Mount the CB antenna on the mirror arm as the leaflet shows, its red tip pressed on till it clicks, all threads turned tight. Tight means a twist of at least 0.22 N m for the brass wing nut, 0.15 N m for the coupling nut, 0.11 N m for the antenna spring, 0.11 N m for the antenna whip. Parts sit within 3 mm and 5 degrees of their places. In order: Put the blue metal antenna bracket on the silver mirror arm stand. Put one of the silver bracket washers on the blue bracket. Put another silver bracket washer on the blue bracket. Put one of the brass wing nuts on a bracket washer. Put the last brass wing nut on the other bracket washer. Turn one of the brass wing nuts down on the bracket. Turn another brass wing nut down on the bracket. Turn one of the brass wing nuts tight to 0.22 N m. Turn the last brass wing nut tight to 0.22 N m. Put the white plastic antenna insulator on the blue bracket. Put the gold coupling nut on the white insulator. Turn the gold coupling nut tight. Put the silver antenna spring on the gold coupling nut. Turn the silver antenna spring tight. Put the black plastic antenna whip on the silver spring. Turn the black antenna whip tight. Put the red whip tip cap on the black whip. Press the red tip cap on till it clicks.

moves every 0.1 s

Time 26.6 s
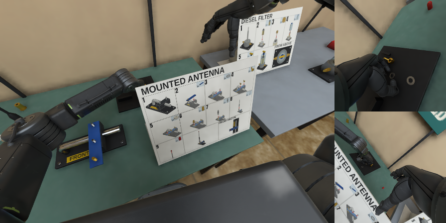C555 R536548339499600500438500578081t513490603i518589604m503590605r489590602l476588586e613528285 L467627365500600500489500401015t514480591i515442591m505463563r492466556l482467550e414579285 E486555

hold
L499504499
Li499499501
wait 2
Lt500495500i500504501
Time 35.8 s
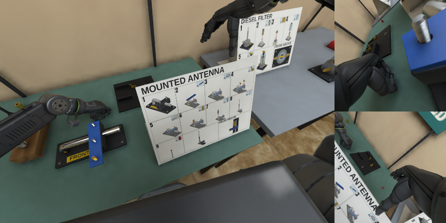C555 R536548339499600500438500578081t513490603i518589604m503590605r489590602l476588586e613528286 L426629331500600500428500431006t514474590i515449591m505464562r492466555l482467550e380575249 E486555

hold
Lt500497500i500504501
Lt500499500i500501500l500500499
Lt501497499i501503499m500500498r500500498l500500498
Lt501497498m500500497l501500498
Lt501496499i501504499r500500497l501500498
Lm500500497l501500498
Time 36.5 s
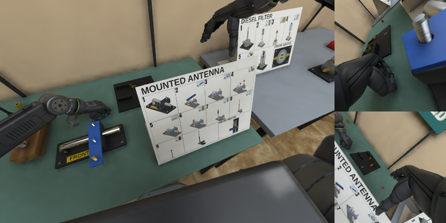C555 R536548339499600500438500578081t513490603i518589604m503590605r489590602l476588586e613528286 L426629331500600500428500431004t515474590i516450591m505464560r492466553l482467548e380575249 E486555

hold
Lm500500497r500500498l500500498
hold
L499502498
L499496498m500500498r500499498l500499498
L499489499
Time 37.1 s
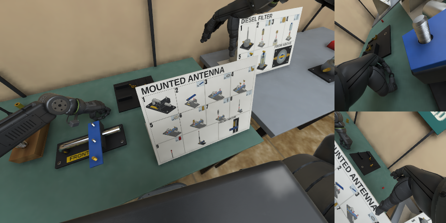C555 R536548339499600500438500578081t513490603i518589604m503590605r489590602l476588586e613527286 L426629331500600500428500431004t515473590i516450591m505463556r492466550l482466545e380575249 E486555

L498479503500499500500e498490503
L497471509500497500500e499487508
L495462518500495500500t500495498i500505498m500499499r499499499
L494455523500493500500
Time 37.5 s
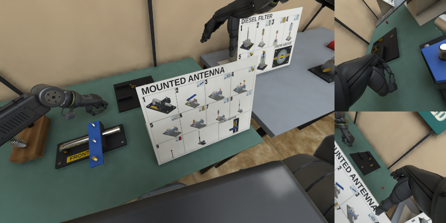C555 R536548339499600500438500578081t513490603i518589604m503590605r489590602l476588586e613528286 L425619335500600500430500428004t515474591i515451592m505463554r492465549l482466544e379571250 E486555

L498452507500492500500
L503453483500491500500
L509460459501490500500
L512467445501490500500
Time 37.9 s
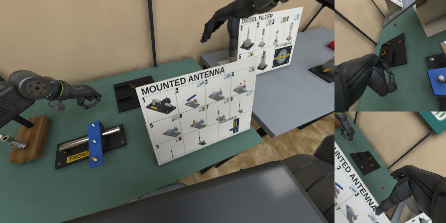C555 R536548339499600499437500578081t513490603i518589604m503590605r489590602l476588586e613528285 L426605329500600500438500421004t514474591i515451592m505462554r491465548l482466544e377565248 E486555

L514475438500491499500
L515484439499492499500
L512498451499494499500
L509510467
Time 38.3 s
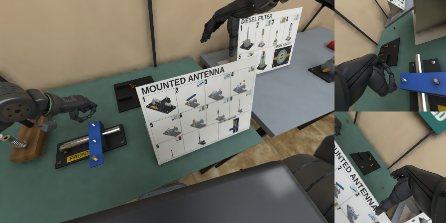C555 R536548339499600500437500578081t513490603i518589604m503590605r489590602l476588586e613528286 L430600312500600501446501416004t514474591i515451592m505462554r491465548l482466544e373560234 E486555

L505512481499498500500
L502508491
hold
hold
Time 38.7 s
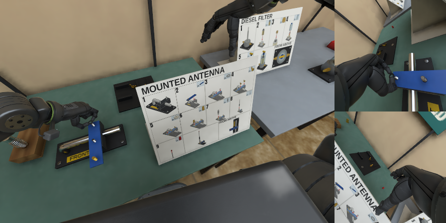C555 R536548339499600500438500578081t513490603i518589604m503590605r489590602l476588586e613528286 L431603309500600500447500415004t514474591i515451592m505462554r491465548l482466544e372560230 E486555

hold
L501502499
L501503500
L501504500
L501504499
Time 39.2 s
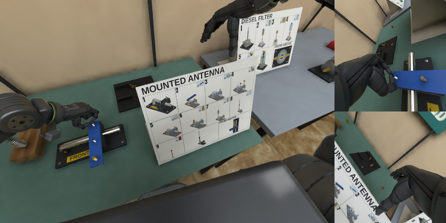C555 R536548339499600500438500578081t513490603i518589604m503590605r489590602l476588586e613528286 L431604309500600500447500415004t514474591i515451592m505462554r491465548l482466544e372561231 E486555

L501504499
L501504499
L500505499
L500506499
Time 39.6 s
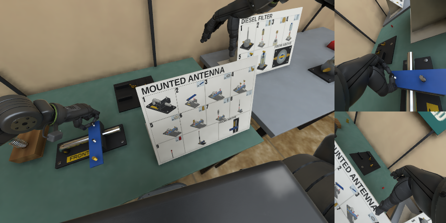C555 R536548339499600500438500578081t513490603i518589604m503590605r489590602l476588586e613528286 L431606309500600500447500415004t514474591i515451592m505462554r491465548l482466544e372561231 E486555

L500507499
L500507499
L500506499
hold
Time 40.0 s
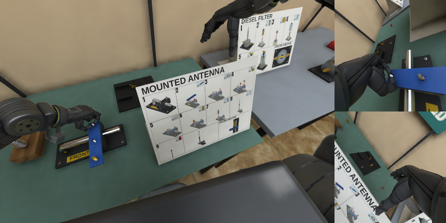C555 R536548339499600500438500578081t513490603i518589604m503590605r489590602l476588586e613528286 L431608309500600500447500415004t514474591i515451592m505462554r491465548l482466544e372562231 E486555

hold
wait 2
Lt500498499i500503499
Lt499500500i500501500
Lt500501500i500499500
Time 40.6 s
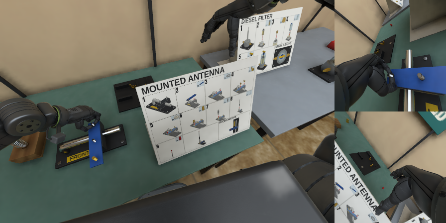C555 R536548339499600500438500578081t513490603i518589604m503590605r489590602l476588586e613528286 L431608309500600500447500415005t514474591i515451592m505462554r491465548l482466544e372562231 E486555

Lt500502500i500498500
Lt500503500i499497500
Lt500507501i499492500m500501503r500500501l500501502
Lt500505501i499492500m500501506r500500503l500502502
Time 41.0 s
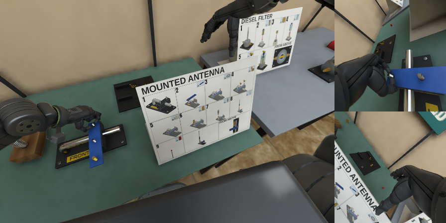C555 R536548339499600500438500578081t513490603i518589604m503590605r489590602l476588586e613528286 L431608309500600500447500415009t514477591i515447592m505463554r491465548l482466544e372562231 E486555

Lt500503500m500501506r500501503l500501504
Lm500500505
Lt500500499r500502503
Lm500500502l500500502
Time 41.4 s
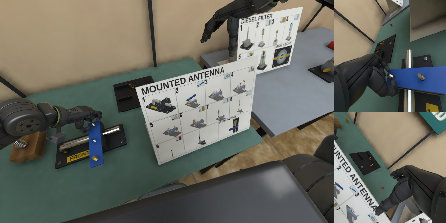C555 R536548339499600500438500578081t513490603i518589604m503590605r489590602l476588586e613528286 L431608309500600500447500415015t514480591i514441592m505464561r491466552l482467548e372562231 E486555

Lr500501502
Lr500500502
Ll501500501
L504491503500502500500
L511478510500504500500r500499501
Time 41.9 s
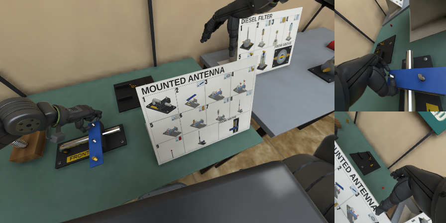C555 R536548339499600500438500578081t513490603i518589604m503590605r489590602l476588586e613528286 L431607310500600500446500416015t514480591i514441592m505464562r491467555l482467550e372562231 E486555

L522473522500508500500e505501535
L534480534500511500500
L542492544500515500500
L547502549500517500500
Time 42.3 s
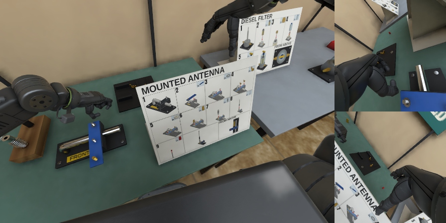C555 R536548339499600500438500578081t513490603i518589604m503590605r489590602l476588586e613527286 L442601321500600499435500424015t514480591i514441592m505464562r492466556l482467550e376564246 E486555

L548507550501518500500
L549510549501519500500
L549513549501519500500
L548515549501519500500
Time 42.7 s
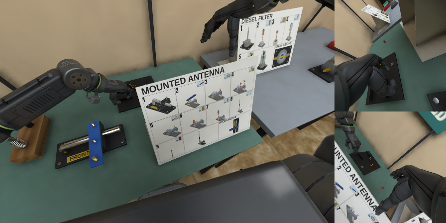C555 R536548339499600500438500578081t513490603i518589604m503590605r489590602l476588586e613527285 L458605337500600499421499439015t514480591i514441592m505464562r492466556l482467550e388569267 E486555

L547519548501518500500e552509552
L546523547502517500500e556508548
L540529541502515500500
L530536531502512500500
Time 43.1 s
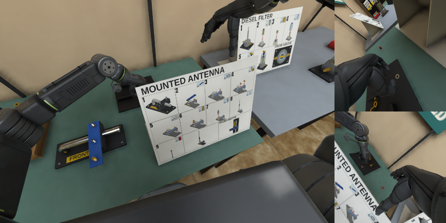C555 R536548339499600500438500578081t513490603i518589604m503590605r489590602l476588586e613527285 L472612352500600499410499456015t514480591i514441592m505464562r492466556l482467550e405572283 E486555

L518534518
L508524508501504500500
hold
hold
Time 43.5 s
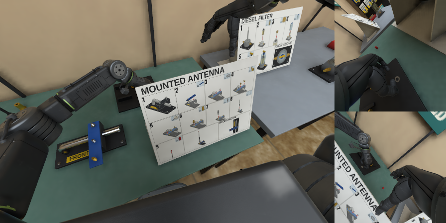C555 R536548339499600500438500578081t513490603i518589604m503590605r489590602l476588586e613527285 L476620356500600499408500460015t514480591i514441592m505464562r492466556l482467550e413575286 E486555

hold
hold
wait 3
L498499498
hold
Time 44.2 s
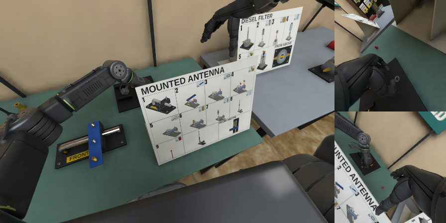C555 R536548339499600500438500578081t513490603i518589604m503590605r489590602l476588586e613528285 L475620356500600500408500460015t514480591i514441592m505464562r492466556l482467550e413576286 E486555

hold
hold
hold
L499506499501500499500
L499513499
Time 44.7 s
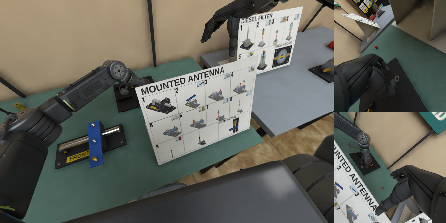C555 R536548339499600500438500578081t513490603i518589604m503590605r489590602l476588586e613528285 L475620356500600500408500460015t514480591i514441592m505464562r492466556l482467550e413576286 E486555

L499518499
L499518499
L500514499
L500510499
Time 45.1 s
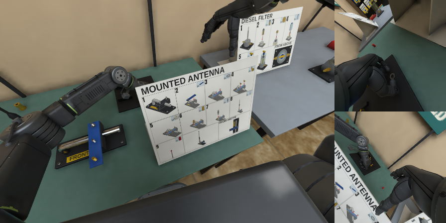C555 R536548339499600500438500578081t513490603i518589604m503590605r489590602l476588586e613528285 L475626356501600500408501460015t514480591i514441592m505464562r492466556l482467550e414579285 E486555

L500505499
hold
L499503499
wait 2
Lt500498500i500502501
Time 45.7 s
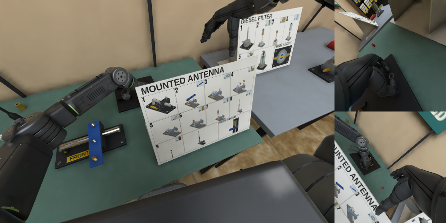C555 R536548339499600500438500578081t513490603i518589604m503590605r489590602l476588586e613528286 L475627356501600501408501460015t514480590i514442591m505464562r492466556l482467550e414579286 E486555

Lt500495500i500504501
hold
Li500504501
Li500504501
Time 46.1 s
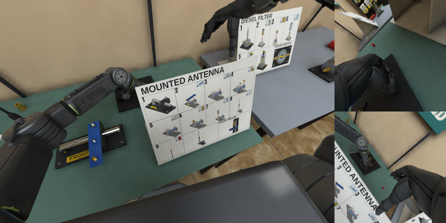C555 R536548339499600500438500578081t513490603i518589604m503590605r489590602l476588586e613528286 L475627356501600500408501460008t514475590i515446591m505464562r492466556l482467550e414579286 E486555

Li500504501
Lt500498501i500504501
Lt500497501i500504501
Li500504501
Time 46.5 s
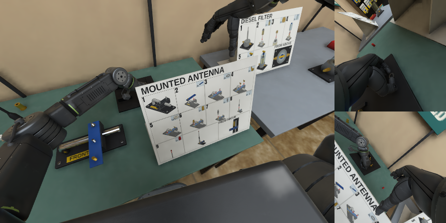C555 R536548339499600500438500578081t513490603i518589604m503590605r489590602l476588586e613528286 L475627356501600500408501460004t514474590i515450591m505464562r492466556l482467550e414579286 E486555

Lt501501500i500499500
Lt501499499i501502499m500500499r500500499l500500499
Lt501497498i501503498m500500497r500500497l500500498
Li500503499
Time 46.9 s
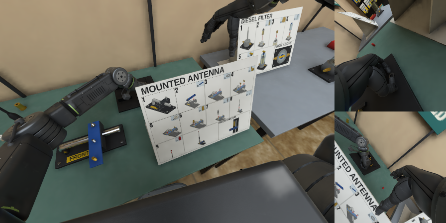C555 R536548339499600500438500578081t513490603i518589604m503590605r489590602l476588586e613528285 L475627356501600500408501460005t515474589i516450590m505464560r492466554l482467549e414579286 E486555

L499502498m500500497l501500498
Lm500500497r500500498l501499498
hold
hold
L499495498m500500498r500500498l500500498
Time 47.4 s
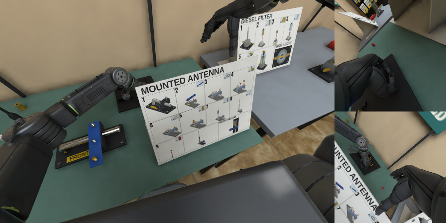C555 R536548339499600500438500578081t513490603i518589604m503590605r489590602l476588586e613528286 L475627356501600500408501460004t515474589i515450590m506464557r492466552l483466547e414579286 E486555

L498487496
L494478490500499500500i501504499r500500498
L489471482m500499498r500499498l500499499
L481468468500499500500t500497499m500499499r500499499e464486482
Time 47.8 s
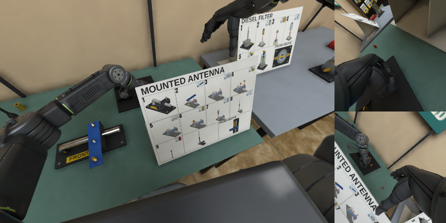C555 R536548339499600499437500578081t513490603i518589604m503590605r489590602l476588586e613527285 L474622354500600501409501459005t515474590i515450591m506463555r492466549l482466545e410577284 E486555

L474467456500499500500t500496499l500499499
L469468447500498500500r500499499
L466470443i501504498
L465473441499498500500
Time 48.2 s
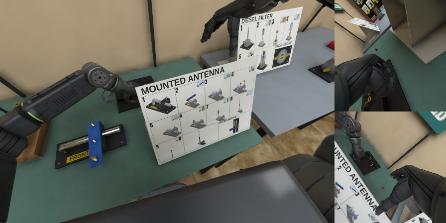C555 R536548339499600500437500578081t513490603i518589604m503590605r489590602l476588586e613528285 L465611339500600502409501458005t515474590i516450591m506463554r492465548l482465544e395573274 E486555

L465475440
L465477440498498500500
L464478439
L464479439498498500500
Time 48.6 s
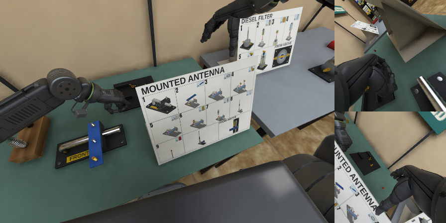C555 R536548339499600500437500578081t513490603i518589604m503590605r489590602l476588586e613528285 L453604320500600502410501455005t515474590i516450591m506463554r492465548l482465544e382568257 E486555

L464481438
L464486439499498499500
L466492442
L474505454
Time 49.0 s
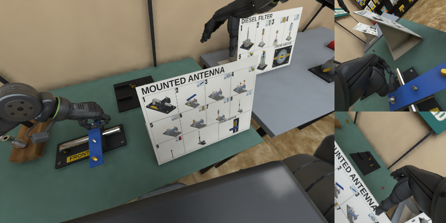C555 R536548339499600500437500578081t513490603i518589604m503590605r489590602l476588586e613528286 L442599301501600502411501453004t515473590i516451591m506463554r492465548l482465544e373561234 E486555

L483515469
L491516483i500504499
hold
hold
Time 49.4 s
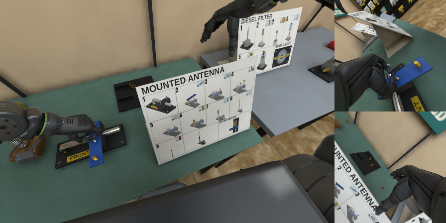C555 R536548339499600500438500578081t513490603i518589604m503590605r489590602l476588586e613527286 L437603293501600501412501453004t515473590i516451591m506463554r492465548l482465544e372558224 E486555

Lt500495498
hold
hold
hold
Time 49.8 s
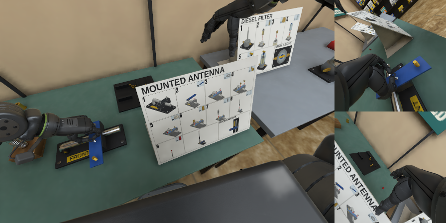C555 R536548339499600500438500578081t513490603i518589604m503590605r489590602l476588586e613527286 L437603293501600501412501453004t514473590i516451592m506463554r492465548l482465544e372558224 E486555

hold
L501500500
hold
Li500505497
hold
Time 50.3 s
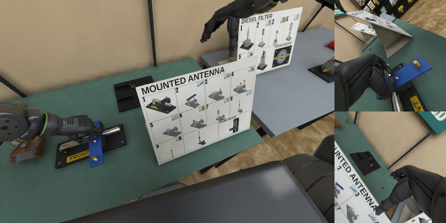C555 R536548339499600500438500578081t513490603i518589604m503590605r489590602l476588586e613527286 L437603293501600501411501453004t514473590i515451592m506463554r492465548l482465544e372559225 E486555

hold
L500500501t501496499i501504498
L499501502t501497499i501503498m500500501r500500501l500500501
L499501502
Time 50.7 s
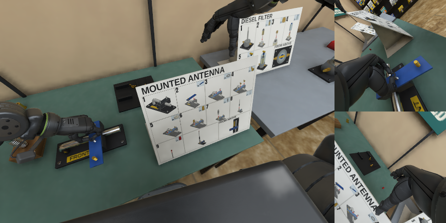C555 R536548339499600500438500578081t513490603i518589604m503590605r489590602l476588586e613527286 L437603294501600501411501453004t514473591i515451592m506463555r492465548l482465544e372559225 E486555

Lm500500502r500500502l500501502
L500500500i500503499
hold
hold
